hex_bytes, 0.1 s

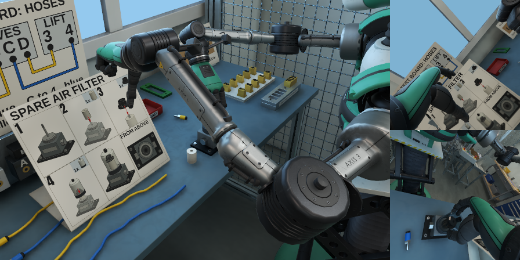R 43 507 847, -1 100 1, 43 1 -90, 45, tips 13 17 124, 24 77 125, 7 78 125, -10 42 56, -22 42 51. L -172 336 680, -34 90 26, 47 40 -79, 96, tips 15 12 123, 24 -105 124, 6 -106 125, -10 -40 67, -22 -39 60. Base. Camera 627, -1 56 83, 100 1 0

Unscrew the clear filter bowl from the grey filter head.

7FD7FA80080E7F26F7AEF800800800800800800800800800800800800800800800800800800800800800000800800800800800800800800800800800800800800800800800800
